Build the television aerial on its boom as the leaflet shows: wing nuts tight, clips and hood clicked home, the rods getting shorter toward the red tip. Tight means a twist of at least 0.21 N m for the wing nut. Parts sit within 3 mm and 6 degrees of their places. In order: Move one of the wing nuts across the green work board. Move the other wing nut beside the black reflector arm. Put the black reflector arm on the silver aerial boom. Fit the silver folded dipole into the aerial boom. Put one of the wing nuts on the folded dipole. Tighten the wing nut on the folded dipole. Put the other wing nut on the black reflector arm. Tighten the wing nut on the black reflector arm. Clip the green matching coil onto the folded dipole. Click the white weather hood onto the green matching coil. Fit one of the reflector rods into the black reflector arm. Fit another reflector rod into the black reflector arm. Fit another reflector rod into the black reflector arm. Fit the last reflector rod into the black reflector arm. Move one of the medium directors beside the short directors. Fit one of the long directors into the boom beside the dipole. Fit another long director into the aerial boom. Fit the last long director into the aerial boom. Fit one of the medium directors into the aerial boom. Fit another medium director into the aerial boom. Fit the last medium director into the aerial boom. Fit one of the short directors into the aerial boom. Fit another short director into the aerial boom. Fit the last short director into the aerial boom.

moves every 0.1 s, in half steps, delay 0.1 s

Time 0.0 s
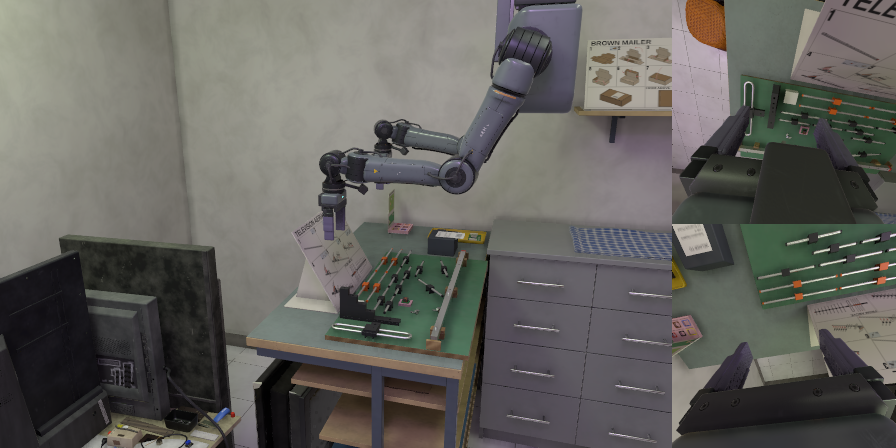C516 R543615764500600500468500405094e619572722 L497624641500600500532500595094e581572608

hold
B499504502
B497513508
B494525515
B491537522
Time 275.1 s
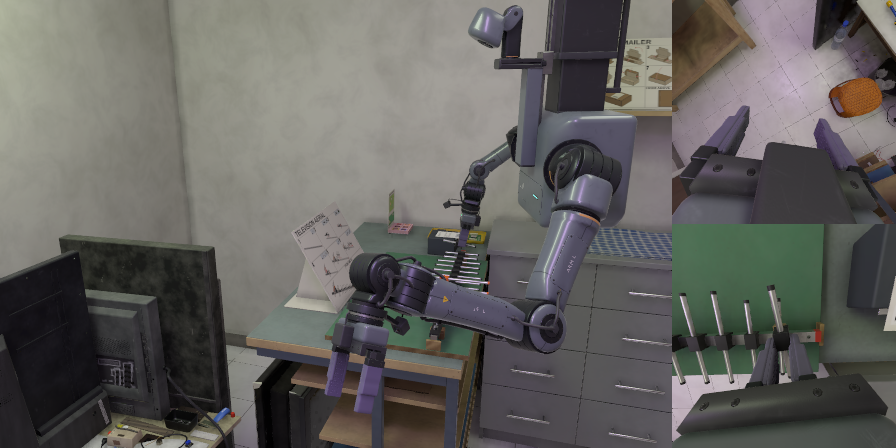C516 R619669744482598504523500597019e683551723 L501635442476588459454526585094e593624487

R513530516
R499522502
R498508499
R502502501500502500500
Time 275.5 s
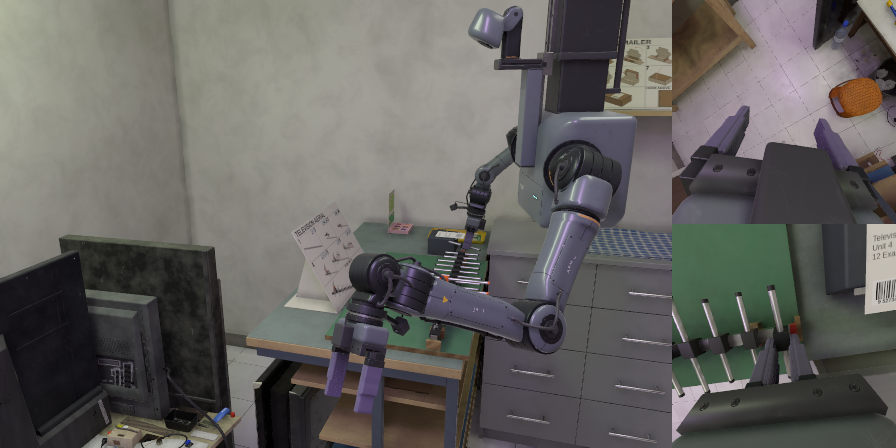C516 R624675751482598506532500595019e683552723 L501634442476588459454527585094e593624487

hold
hold
hold
hold
R501508498
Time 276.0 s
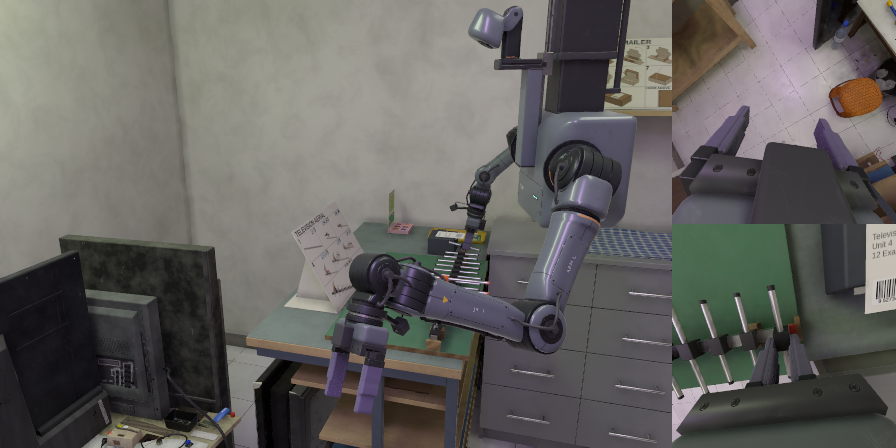C516 R624675751482598506532500595019e683552723 L501635442476588459454527585094e593624487

R501514498
R497510501
R495502502499500497500
R495500502497500490500
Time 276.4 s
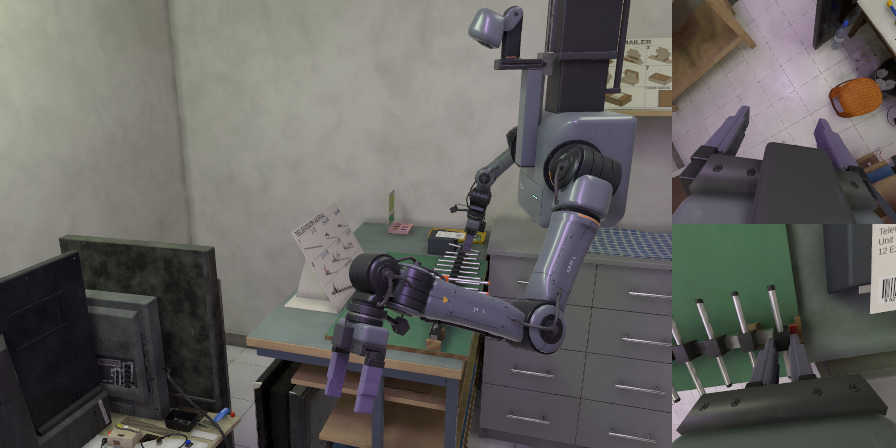C516 R624677751482598506532500595019e682553724 L501635442476588459454527585094e593624487

R493500502495500485500
R495502502495500485500
R495504502495498485500
R497508501496500488500
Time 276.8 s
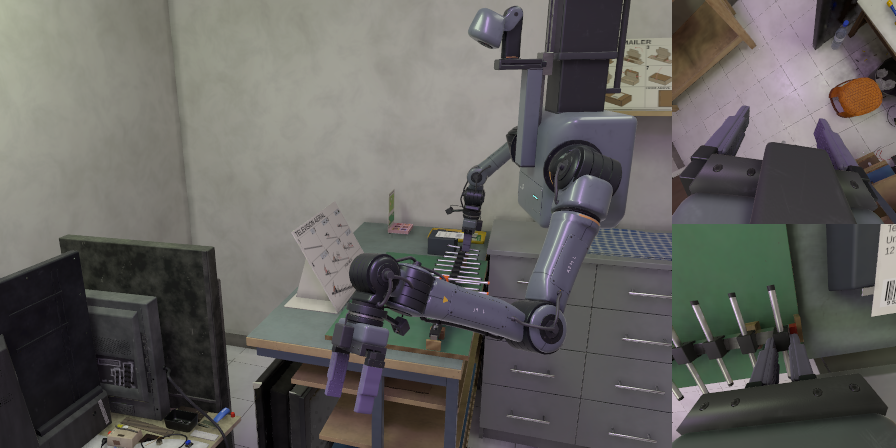C516 R624677751493600502532500595019e674554728 L501635442476588459454527585094e593624487

R498510499497500490500
R500512500
R500516500499500497500
R500510500
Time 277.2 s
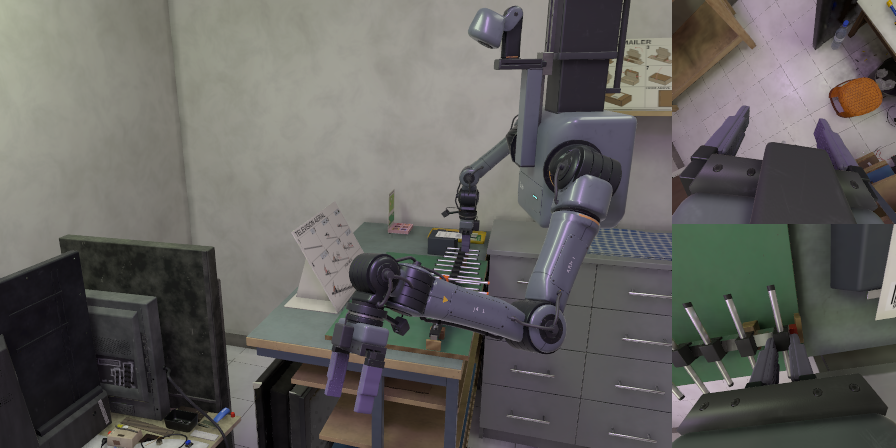C516 R624678751499600500532500595019e670555729 L501635442476588459454526585094e593624487

R500502500
Re507506498
hold
hold
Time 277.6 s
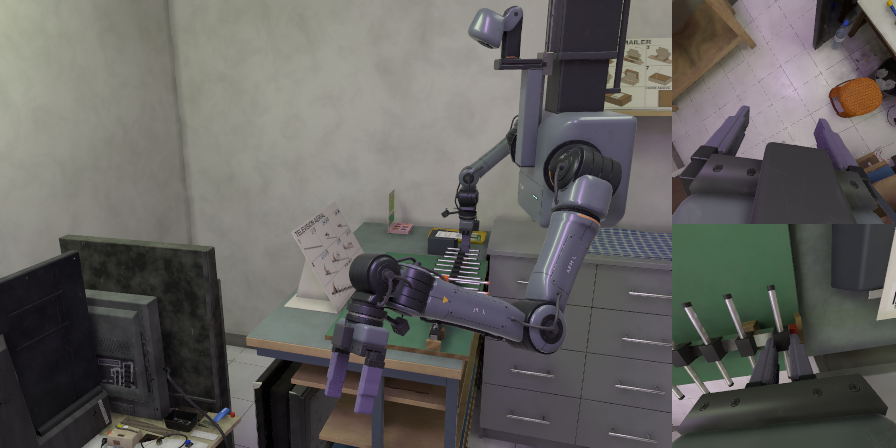C516 R624678751500600500532500595019e671555729 L501635442476588459454526585094e593624487

hold
R500500500
hold
hold
hold
R500500500500500500510
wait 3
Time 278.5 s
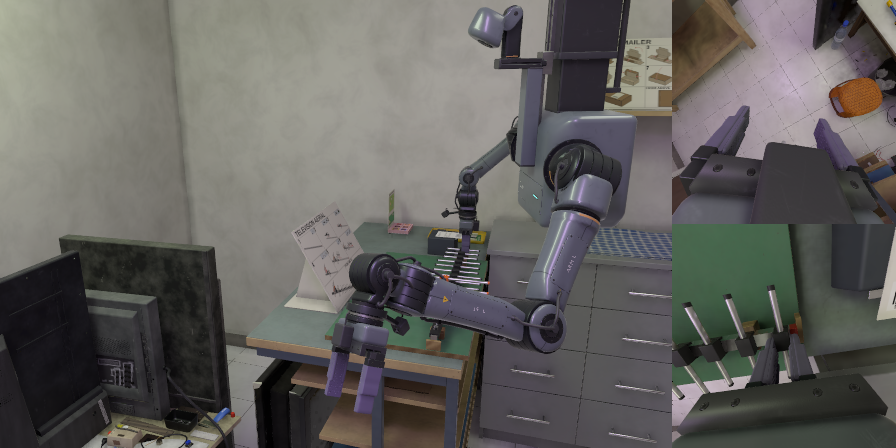C516 R624678751500600500532500595019e671555729 L501635442476588459454527585094e593624487

hold
hold
hold
R500484500
R500462500500500500509
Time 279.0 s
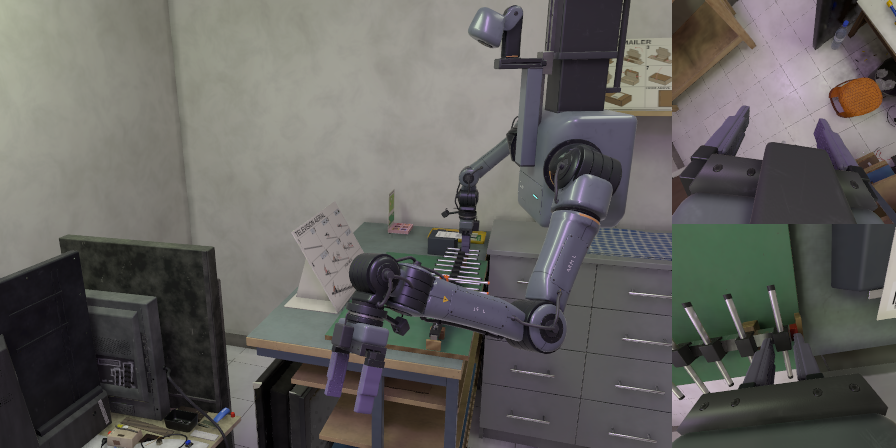C516 R624678751500600500532500595029e671555729 L501635442476588459454527585094e593624487

R503438488
R505420470500500500516e553476474
R506416453e557476469
R507422438500500500508e547476469
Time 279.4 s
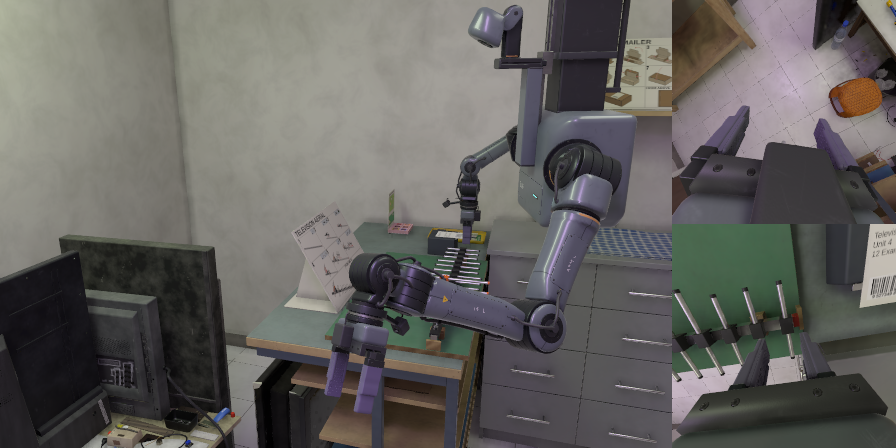C516 R624665748500600500532500595052e679551725 L501635442476588459454526585094e593624487

R509442445e538482474
R506462464
R501480481
hold
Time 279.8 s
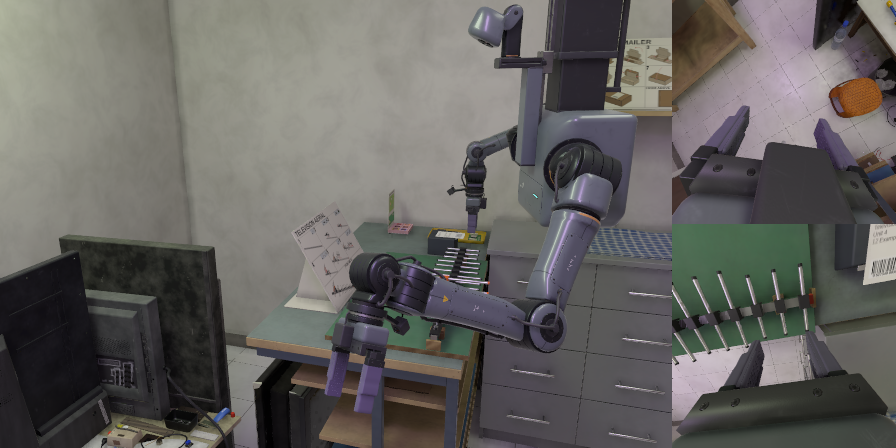C516 R626651736500600501532499595060e688547719 L501634442476588459454527585094e594624487

R501500498
R501500498
hold
hold
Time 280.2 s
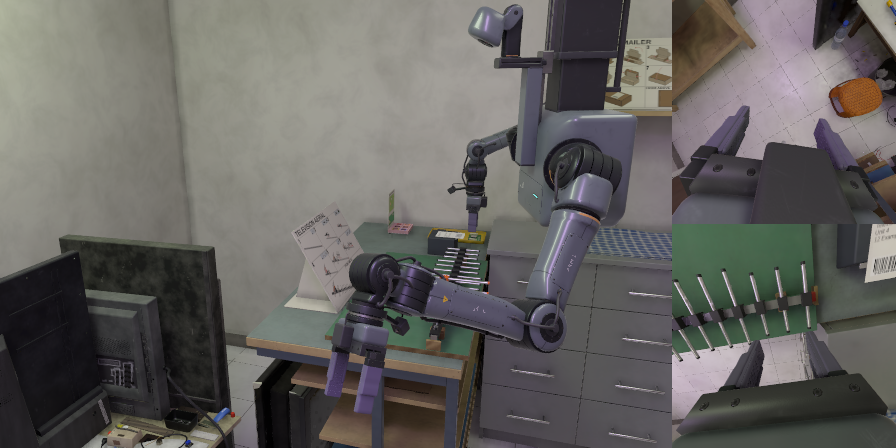C516 R626651736500600500532500595060e688547719 L501635442476588459454527585094e594624487

hold
hold
hold
hold
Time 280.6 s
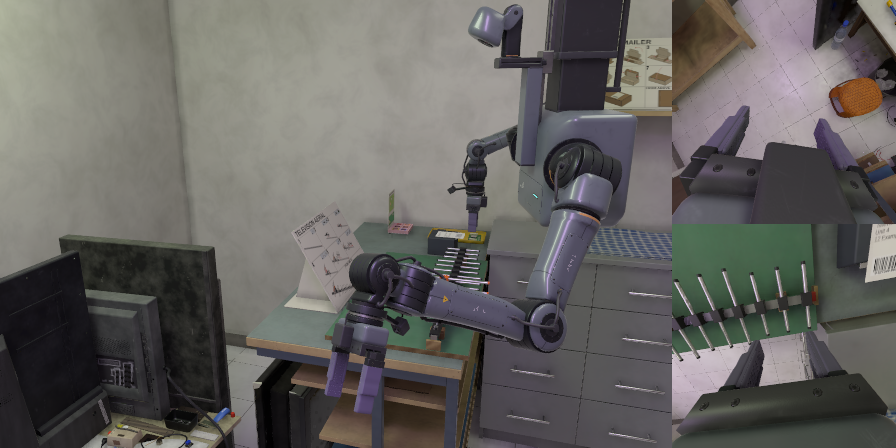C516 R626651736500600500532500595060e688547719 L501635442476588459454527585094e594624487

done
